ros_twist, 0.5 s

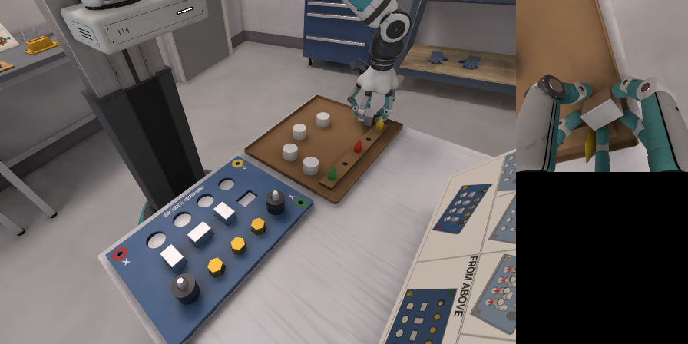R 633 396 33, 0 0 -100, 96 28 0, 51, tips 0 -33 146, 32 -10 147, 19 27 147, -19 27 146, -32 -11 147. Camera 874 -326 513, -51 48 -71, 74 67 -8

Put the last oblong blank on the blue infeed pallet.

twist: {linear: {x: 0.000, y: -0.001, z: -0.001}, angular: {x: 0.00, y: 0.00, z: 0.00}}
gripper: {position: 0.041}
thumb: {thumb_x: 0.000, thumb_y: 0.009, thumb_z: 0.000}
index: {index_x: -0.010, index_y: 0.004, index_z: 0.000}
middle: {middle_x: -0.006, middle_y: -0.008, middle_z: 0.000}
ring: {ring_x: 0.006, ring_y: -0.008, ring_z: 0.000}
little: {little_x: 0.009, little_y: 0.004, little_z: 0.000}
